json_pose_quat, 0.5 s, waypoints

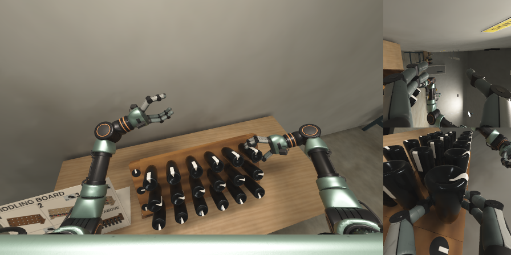R 449 -268 277, -6 88 -47, 50 43 75, 47, tips 0 -32 145, 12 31 147, -12 32 147. L 550 101 473, 46 -87 17, -12 13 98, 73, tips 0 46 145, 12 -44 147, -12 -45 146. Base. Head 0 52. Camera 127 -2 862, 62 0 -78, 0 -100 0
{"right": {"position": [0.449, -0.268, 0.277], "rotation": [0.158, -0.210, -0.832, -0.489], "gripper": 0.047, "thumb": [0.000, -0.032, 0.145], "index": [0.012, 0.031, 0.147], "middle": [-0.012, 0.032, 0.147]}, "left": {"position": [0.550, 0.101, 0.473], "rotation": [0.738, 0.628, 0.141, 0.202], "gripper": 0.073, "thumb": [0.000, 0.046, 0.145], "index": [0.012, -0.044, 0.147], "middle": [-0.012, -0.045, 0.146]}, "base": [0.000, 0.000, 0.000], "head": [0.000, 0.900]}

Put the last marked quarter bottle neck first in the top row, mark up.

{"right": {"position": [0.454, -0.314, 0.307], "rotation": [0.157, -0.210, -0.832, -0.488], "gripper": 0.061, "thumb": [0.000, -0.042, 0.145], "index": [0.012, 0.041, 0.147], "middle": [-0.012, 0.041, 0.147]}, "left": {"position": [0.552, 0.102, 0.472], "rotation": [0.738, 0.628, 0.142, 0.202], "thumb": [0.000, 0.045, 0.145], "index": [0.012, -0.045, 0.147]}, "head": [-0.002, 0.900]}
